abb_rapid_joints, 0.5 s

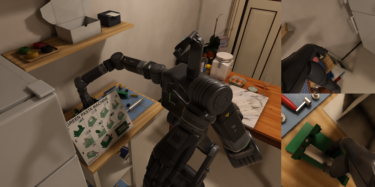R joints 77 81 -98 68 103 -73 -125, 341 -642 96, 16 -47 -87, -28 82 -50, 24, tips 15 27 124, 23 66 125, 5 66 125, -10 42 56, -22 42 51. L joints 113 36 -48 63 63 -113 17, 515 322 622, 0 0 -100, -100 0 0, 96, tips 15 12 123, 21 -106 124, 4 -106 125, -13 -107 122, -28 -104 102. Torso joints 363. Base. Camera 746 514 1090, -50 -62 -61, -77 63 -2
T_ROB_R: MoveAbsJ [76.5,80.8,-98.1,68.1,102.6,-72.8,-124.6], vmax, fine, tool0;
T_ROB_R: g_MoveTo 23.6;
T_ROB_R: Set_thumb [14.6,27.3,124.2];
T_ROB_R: Set_index [23.2,65.9,125.0];
T_ROB_R: Set_middle [5.2,66.0,125.0];
T_ROB_R: Set_ring [-9.9,42.5,55.9];
T_ROB_R: Set_little [-22.1,42.1,51.0];
T_ROB_L: MoveAbsJ [113.3,36.1,-48.1,63.2,62.8,-113.4,17.0], vmax, fine, tool0;
T_ROB_L: g_MoveTo 96.0;
T_ROB_L: Set_thumb [15.0,12.0,123.1];
T_ROB_L: Set_index [21.1,-105.7,124.2];
T_ROB_L: Set_middle [4.0,-106.2,125.3];
T_ROB_L: Set_ring [-12.5,-106.9,121.5];
T_ROB_L: Set_little [-28.1,-104.4,102.2];
Set_torso [362.8];
Set_base [0.0,0.0,0.0];

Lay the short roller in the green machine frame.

T_ROB_R: MoveAbsJ [76.5,80.7,-98.1,68.0,102.6,-72.6,-124.5], vmax, fine, tool0;
T_ROB_R: g_MoveTo 31.0;
T_ROB_R: Set_thumb [14.6,22.9,124.5];
T_ROB_R: Set_index [23.4,69.8,125.3];
T_ROB_R: Set_middle [5.3,69.0,125.4];
T_ROB_R: Set_ring [-10.0,42.2,56.0];
T_ROB_R: Set_little [-21.8,42.1,51.0];
Set_base [0.1,0.1,0.0];
